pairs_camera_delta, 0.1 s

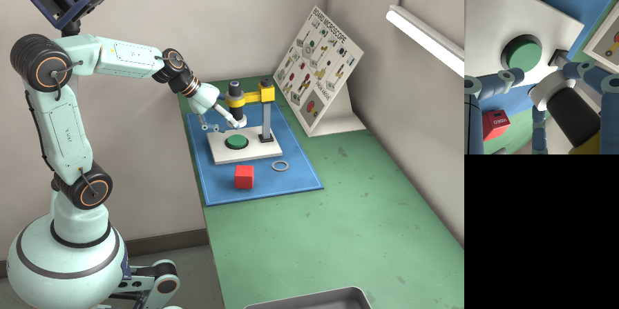R -5 -93 1437, 67 57 47, 73 -58 -35, 55, tips 0 -31 144, 34 16 146, -34 15 145. Base. Camera 852, -3 -81 -58

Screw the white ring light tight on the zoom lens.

position x=+1 y=+2 z=-3 rotation rx=-0.4 ry=-9.0 rz=-6.4 grip=-15 thumb thumb_x=+0 thumb_y=-1 thumb_z=+0 index index_x=-12 index_y=-3 index_z=-3 middle middle_x=+12 middle_y=-2 middle_z=-3
